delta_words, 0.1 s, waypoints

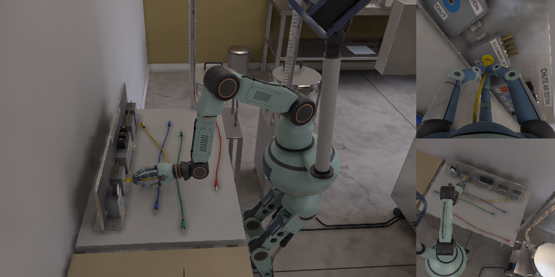R -259 951 1096, -98 21 -7, -17 -49 85, 3, tips 0 -9 146, 7 4 146, -10 6 147. Base. Camera 1856, 1 57 82, 100 -2 0

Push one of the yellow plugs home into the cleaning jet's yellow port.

R left 21 down 2 near 2 tipright 1 open 38t500530478i464479465m537479465 B500500500
